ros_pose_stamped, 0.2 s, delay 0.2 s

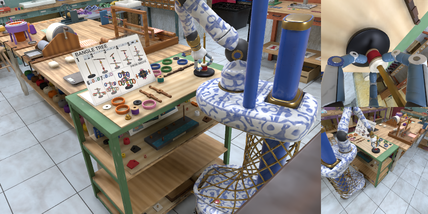R 365 -269 916, -9 -45 -89, -15 -87 46, 41, tips 0 -27 134, 28 10 131, -26 11 132. Base. Camera -343 1122 1560, 52 -68 -51, -82 -57 -7
pose: {position: {x: 0.3653, y: -0.2692, z: 0.9156}, orientation: {x: 0.968, y: -0.086, z: -0.023, w: 0.236}}
gripper: {position: 0.0415}
thumb: {thumb_x: 0.0000, thumb_y: -0.0274, thumb_z: 0.1344}
index: {index_x: 0.0284, index_y: 0.0101, index_z: 0.1314}
middle: {middle_x: -0.0265, middle_y: 0.0109, middle_z: 0.1318}
base: {forward: 0.0000, left: 0.0000, turn_left: 0.000}

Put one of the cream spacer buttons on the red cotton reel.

pose: {position: {x: 0.3642, y: -0.2692, z: 0.9127}, orientation: {x: 0.968, y: -0.086, z: -0.021, w: 0.234}}
gripper: {position: 0.0266}
thumb: {thumb_x: 0.0000, thumb_y: -0.0269, thumb_z: 0.1345}
index: {index_x: 0.0192, index_y: 0.0091, index_z: 0.1287}
middle: {middle_x: -0.0180, middle_y: 0.0103, middle_z: 0.1282}
